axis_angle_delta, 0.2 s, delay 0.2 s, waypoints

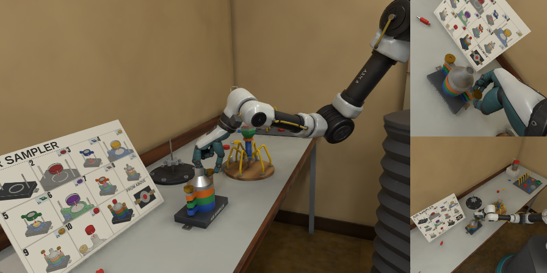R 484 -418 111, 0 0 -100, 88 -47 0, 19, tips 10 30 123, 25 62 125, 6 65 125, -10 40 61, -21 40 55. Base. Camera 796 371 461, -35 -90 -28, -92 38 -7

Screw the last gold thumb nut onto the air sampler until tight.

position: 0.2 0.2 0.0; rotation: -0.03 0.00 -1.00 14.5; gripper: 0.1; thumb: 1.0 2.9 -1.2; index: -0.3 -1.3 -0.5; middle: 0.0 -1.6 -0.7; ring: 0.0 0.1 -0.4; little: 0.0 0.1 -0.3
base: 0.0 0.0 0.0
